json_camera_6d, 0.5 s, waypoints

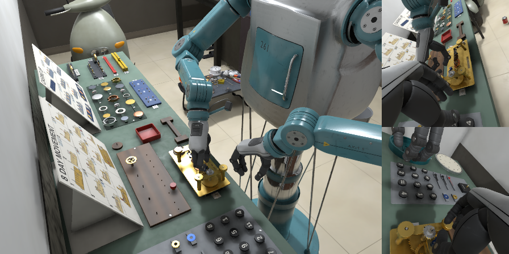R 43 116 901, 19 85 50, -29 53 -79, 5, tips 17 32 106, 18 62 107, 6 43 74. L 156 120 788, 4 81 59, 81 32 -49, 26, tips 15 -27 124, 24 -68 126, 6 -68 125. Base. Camera 717, -4 -81 -59
{"right": {"position": [0.043, 0.116, 0.901], "rotation": [0.938, 0.000, -0.347, -0.294, 0.533, -0.794], "gripper": 0.005, "thumb": [0.017, 0.032, 0.106], "index": [0.018, 0.062, 0.107], "middle": [0.006, 0.043, 0.074]}, "left": {"position": [0.156, 0.120, 0.788], "rotation": [0.587, -0.498, 0.638, 0.809, 0.318, -0.495], "gripper": 0.026, "thumb": [0.015, -0.027, 0.124], "index": [0.024, -0.068, 0.126], "middle": [0.006, -0.068, 0.125]}, "base": [0.000, 0.000, 0.000]}

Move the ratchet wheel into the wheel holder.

{"right": {"position": [0.057, 0.141, 0.915], "rotation": [0.938, 0.000, -0.348, -0.294, 0.532, -0.794], "gripper": 0.006, "thumb": [0.017, 0.032, 0.106], "index": [0.018, 0.062, 0.108], "middle": [0.006, 0.043, 0.075]}, "left": {"position": [0.156, 0.120, 0.788], "rotation": [0.586, -0.499, 0.638, 0.809, 0.318, -0.495], "gripper": 0.027, "thumb": [0.015, -0.026, 0.124], "index": [0.024, -0.068, 0.126], "middle": [0.006, -0.068, 0.125]}, "base": [0.000, 0.000, 0.000]}
